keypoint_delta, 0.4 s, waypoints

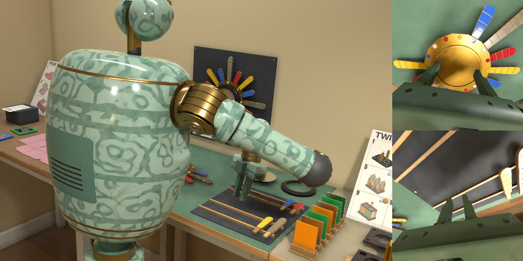R 169 615 1223, -21 97 -13, 56 1 -83, 24. L -50 639 1509, 0 100 1, -4 1 -100, 80. Base. Camera 667, 1 31 95, 100 -5 0

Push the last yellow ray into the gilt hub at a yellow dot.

R536500416501500482515500494 L499500499491500493509500508 B500500500
